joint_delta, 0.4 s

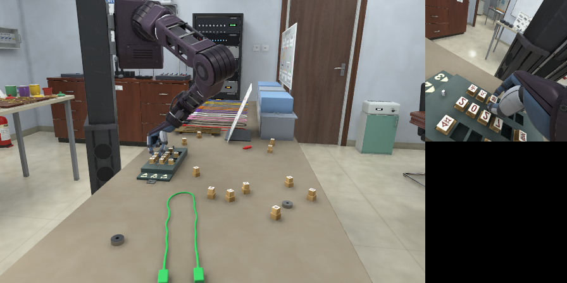R joints 49 60 -123 134 -115 64 109, 60 -209 35, -12 -26 -96, -90 44 -1, 4, tips 13 27 104, 13 50 105, 6 37 57, -9 35 50, -18 34 45. Torso joints 751. Base. Camera -68 -1168 359, 31 91 -28, 95 -32 1

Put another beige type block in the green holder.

R500500500500500500500506t500496500i500505500m500500500r500500500l500500500 B500500500
